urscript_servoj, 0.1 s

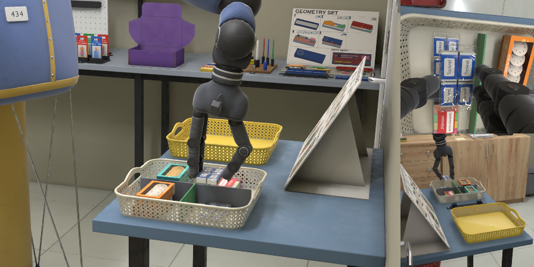R joints 110 8 -140 57 -72 46 -72, 960 -190 111, -18 -7 -98, -89 -40 19, 43, tips 0 -46 177, 15 19 190, -15 19 191. Torso joints 673. Base. Camera 1756 -1225 532, -60 76 -26, 78 62 2
servoj([1.9146, 0.1466, -2.4422, 0.9967, -1.2517, 0.7950, -1.2509])
rq_move(184)
set_thumb([0.000, -0.046, 0.177])
set_index([0.015, 0.019, 0.190])
set_middle([-0.015, 0.019, 0.191])
set_torso([0.673])
set_base([0.000, 0.000, 0.0000])

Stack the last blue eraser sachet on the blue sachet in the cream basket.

servoj([1.8956, 0.1453, -2.4510, 0.9788, -1.2382, 0.7818, -1.2562])
rq_move(190)
set_thumb([0.000, -0.044, 0.177])
set_index([0.015, 0.018, 0.190])
set_middle([-0.015, 0.017, 0.190])
